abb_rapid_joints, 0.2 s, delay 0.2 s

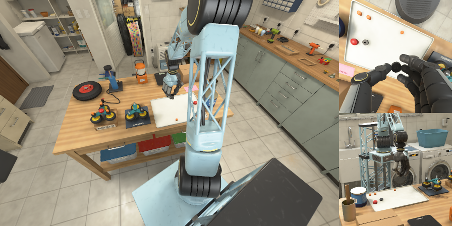R joints 38 24 14 111 -9 46 -109, 596 -269 1073, -1 0 -100, 0 100 0, 24, tips 0 -23 176, 30 19 177, 0 25 179, -30 16 177. Torso joints 563. Camera 4 159 1711, 54 -36 -76, -56 -83 0
MoveAbsJ [38.3,24.5,14.5,110.6,-8.7,46.1,-109.0], vmax, fine, tool0;
g_MoveTo 24.4;
Set_thumb [0.0,-22.8,175.8];
Set_index [30.3,18.5,177.4];
Set_middle [0.0,24.9,178.8];
Set_ring [-30.3,16.1,177.1];
Set_torso [563.2];

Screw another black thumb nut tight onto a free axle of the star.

MoveAbsJ [35.4,27.0,22.6,108.1,-13.4,47.5,-126.1], vmax, fine, tool0;
g_MoveTo 9.6;
Set_thumb [0.0,-19.7,174.8];
Set_index [30.3,18.8,177.4];
Set_middle [0.0,18.0,176.9];
Set_ring [-30.3,16.9,177.0];
